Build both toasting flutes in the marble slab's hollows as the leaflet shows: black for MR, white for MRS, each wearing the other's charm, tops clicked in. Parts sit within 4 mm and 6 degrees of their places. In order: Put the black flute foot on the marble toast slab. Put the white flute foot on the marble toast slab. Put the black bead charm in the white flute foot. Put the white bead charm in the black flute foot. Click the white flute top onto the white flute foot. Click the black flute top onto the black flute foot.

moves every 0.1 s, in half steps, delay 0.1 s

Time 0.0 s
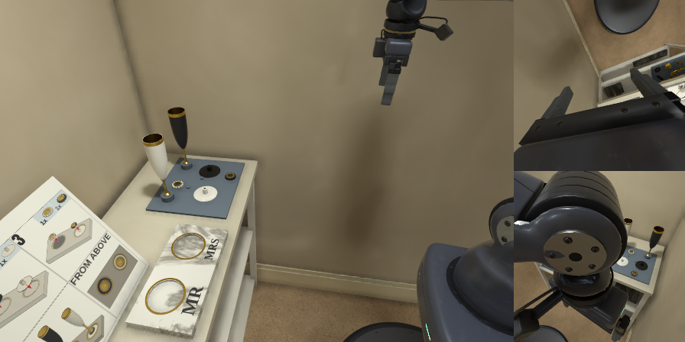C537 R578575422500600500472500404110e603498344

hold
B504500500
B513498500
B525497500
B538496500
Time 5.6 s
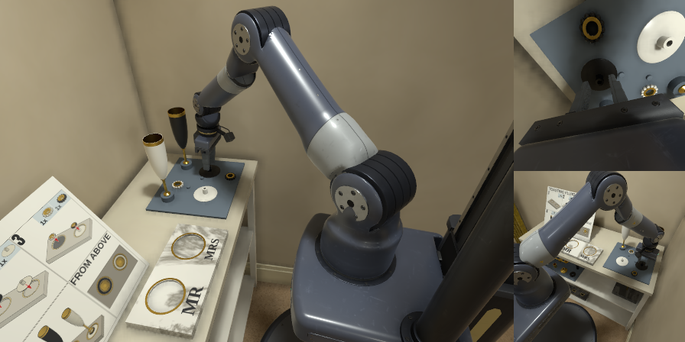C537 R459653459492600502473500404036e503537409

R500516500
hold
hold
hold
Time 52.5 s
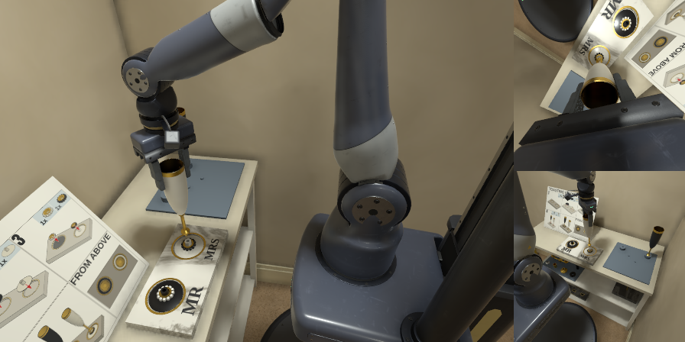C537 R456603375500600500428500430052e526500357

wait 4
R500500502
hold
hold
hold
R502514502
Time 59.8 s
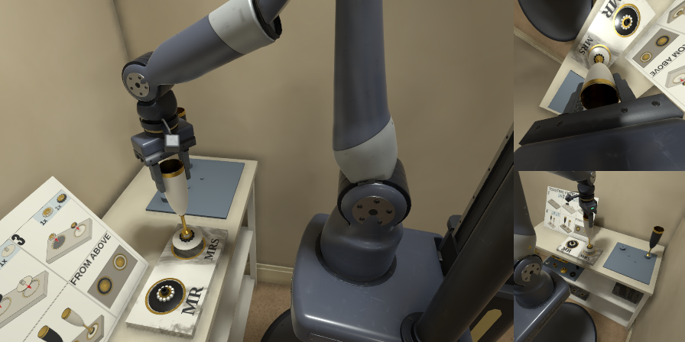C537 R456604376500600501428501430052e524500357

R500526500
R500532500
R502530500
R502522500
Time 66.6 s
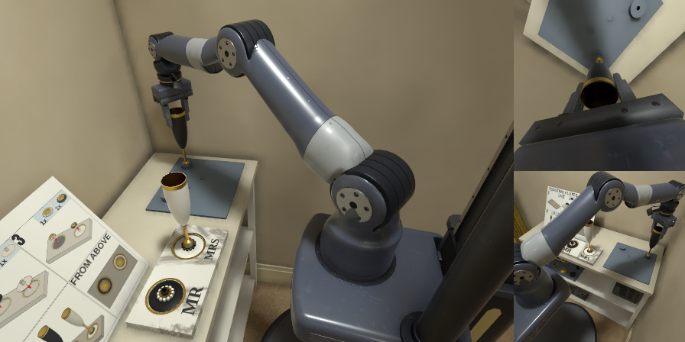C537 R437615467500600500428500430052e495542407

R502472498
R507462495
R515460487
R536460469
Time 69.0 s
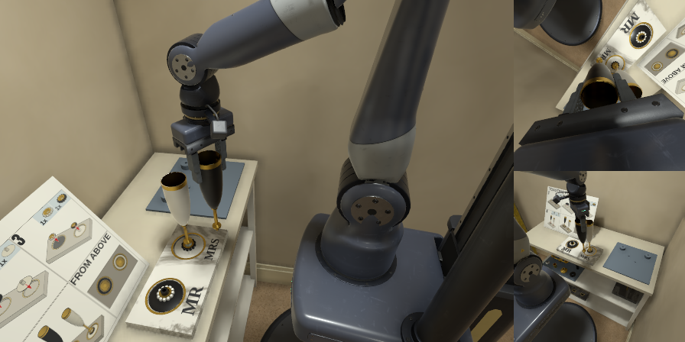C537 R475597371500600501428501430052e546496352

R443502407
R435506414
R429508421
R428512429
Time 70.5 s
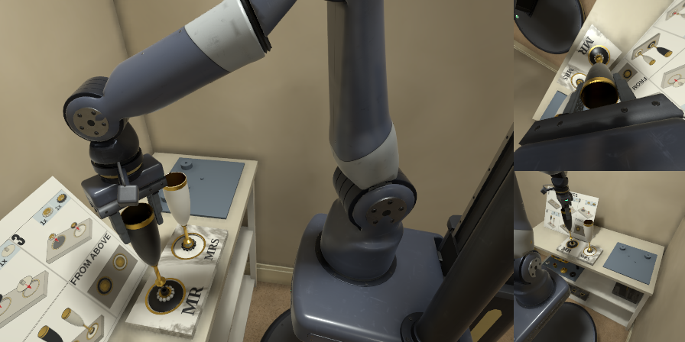C537 R450603341500600500428500430052e522501347

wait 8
R502500500
hold
hold
hold
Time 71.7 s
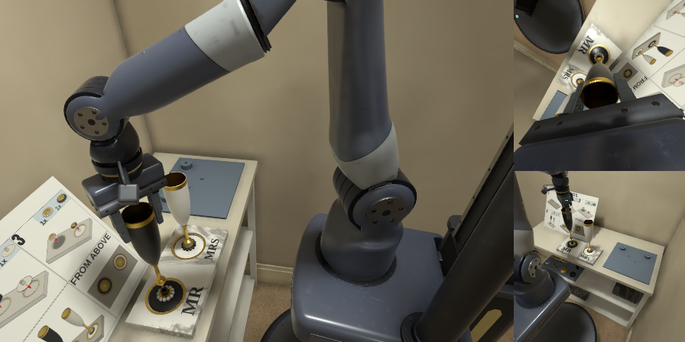C537 R449603342500600500428500430052e522501348

R502514500
R504528501
R502528500
R502522500
R502520500
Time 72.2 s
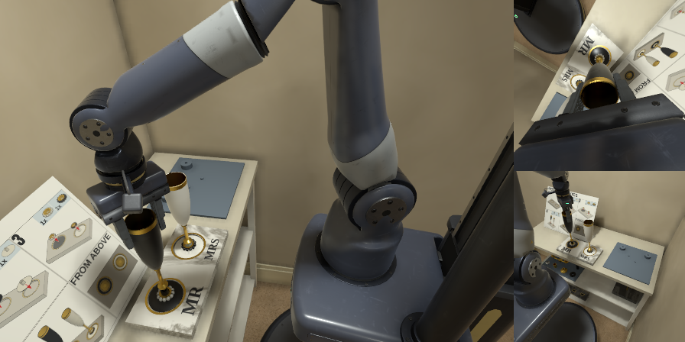C537 R450607341500600500428500430052e520502347

R502518500
R500514502
R502510502
hold
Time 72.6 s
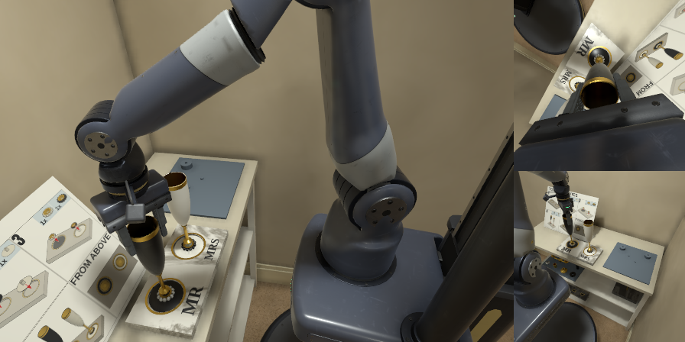C537 R450611341500600500428500430052e517502347

hold
hold
R502510500
R502514500500500498500
R502516500
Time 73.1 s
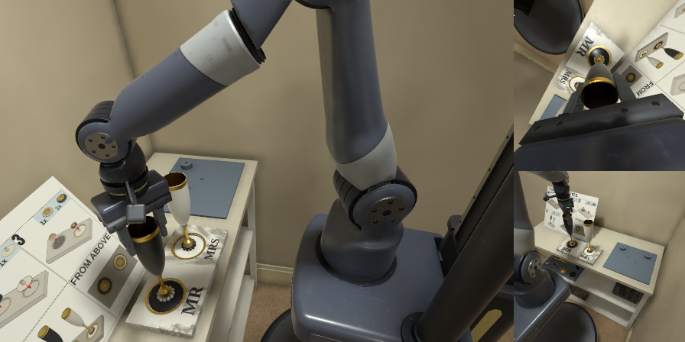C537 R450611341500600500428500430052e517502347

hold
R502516500
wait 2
R503510503
R503504503498500500500
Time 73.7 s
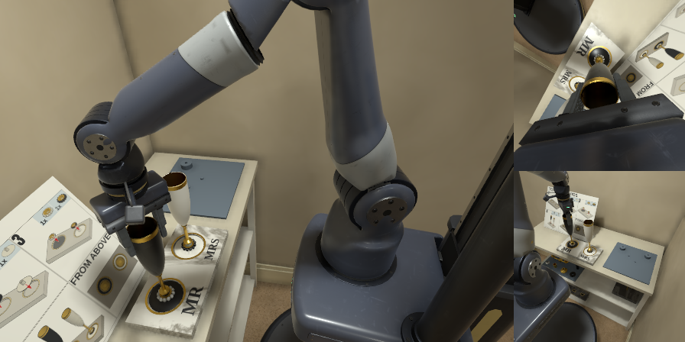C537 R450612341500600501428501430052e517503347

R502498500
R502494500
R502492500
hold
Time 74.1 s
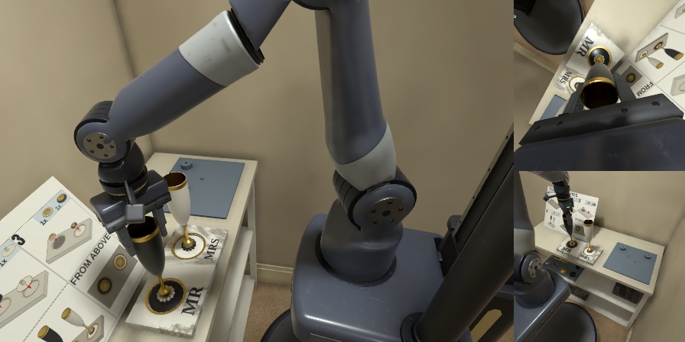C537 R450611341500600500428500430052e517503347

hold
hold
R502502502
R502506502
hold
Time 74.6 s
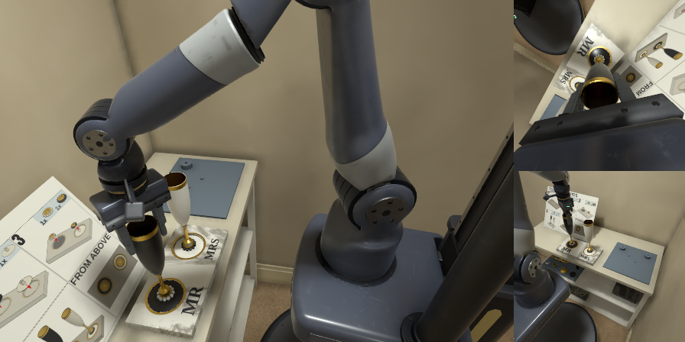C537 R450611341500600500428500430052e517502347

hold
R502500500
hold
R502500500500500500520
hold
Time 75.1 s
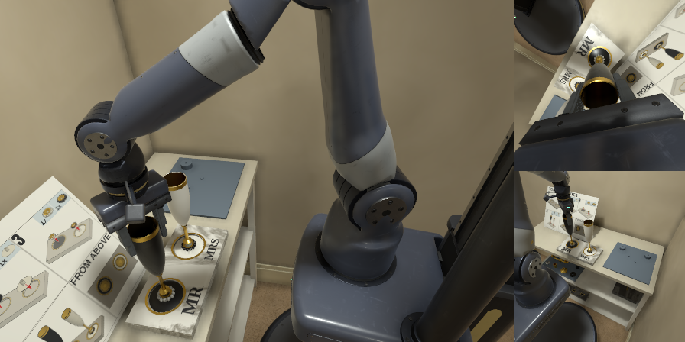C537 R450612341500600500428500430053e517502347

hold
hold
hold
hold
R502488502500500502538
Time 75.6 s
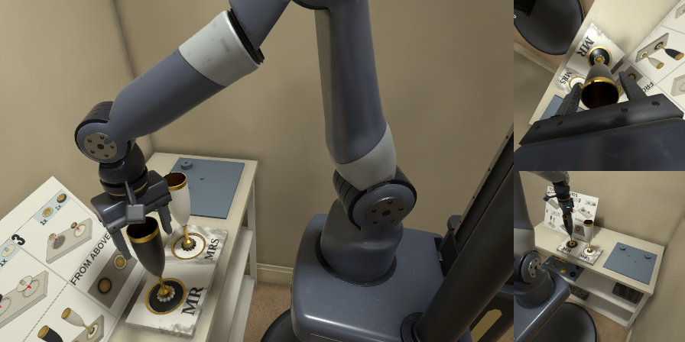C537 R450612341500600500428500430072e517503347

R502474500
R502460500500500500500
R502450500
R506442501
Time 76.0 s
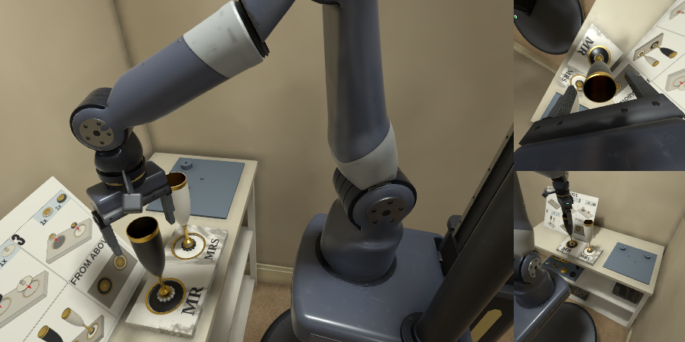C537 R450607341500600500428500430094e520501347

R514440503
R538450504
R560460507
R580472508
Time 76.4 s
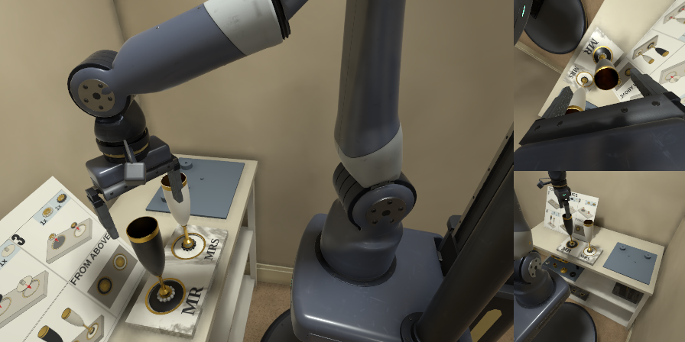C537 R455594342500600500428500430110e529499348

R594482509
R592488510
R580490509
R558492507
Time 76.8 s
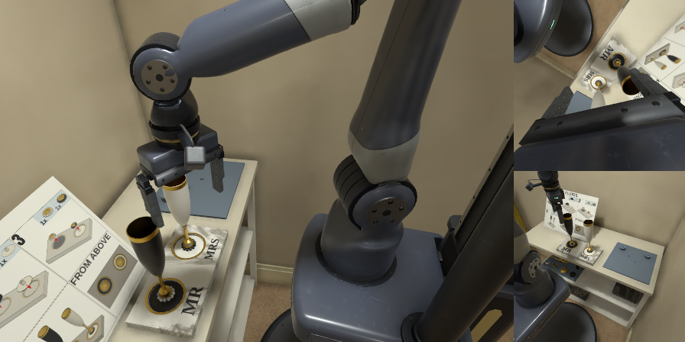C537 R475590344499600500428500430110e549496350

R534496503
R514498501
hold
hold
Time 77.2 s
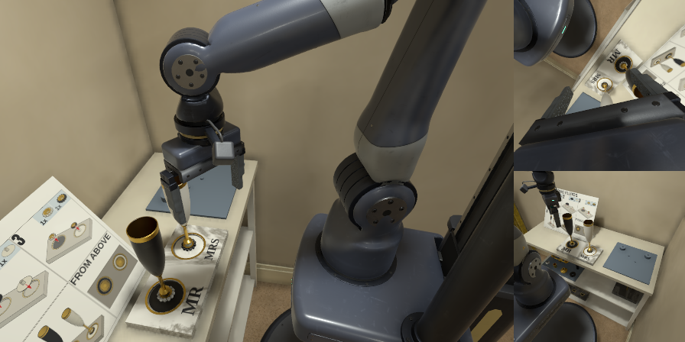C537 R481589344500600500428500430110e558496351

hold
hold
hold
hold
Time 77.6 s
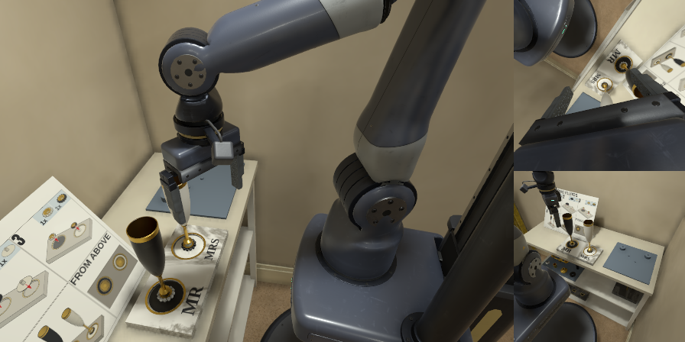C537 R481589344500600500428500430110e558496351

hold
hold
R502500502
hold
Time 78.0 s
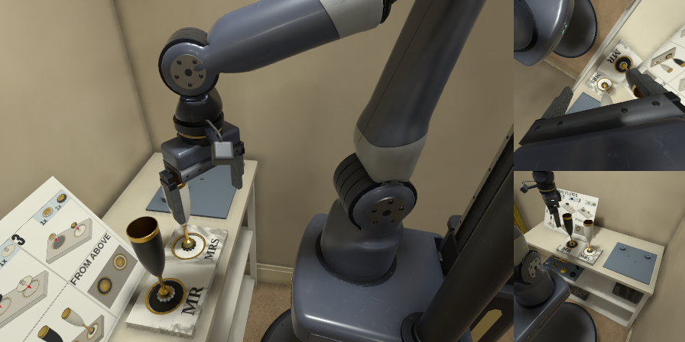C537 R481589344500600500428500430110e558496351

done
